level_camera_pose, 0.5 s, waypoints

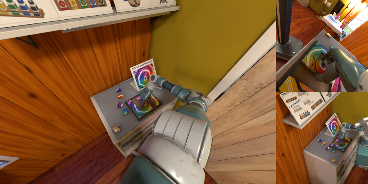R 63 653 438, 0 100 -5, -75 -3 -66, 32, tips 15 14 124, 15 77 126, 6 44 63, -10 43 56, -22 42 51. Base. Head -53 49. Camera 1557, 0 76 65, 100 0 0
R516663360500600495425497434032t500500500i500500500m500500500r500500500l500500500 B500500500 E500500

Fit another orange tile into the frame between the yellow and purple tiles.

R516665359498600499425498434017t500509499i501491499 E500499
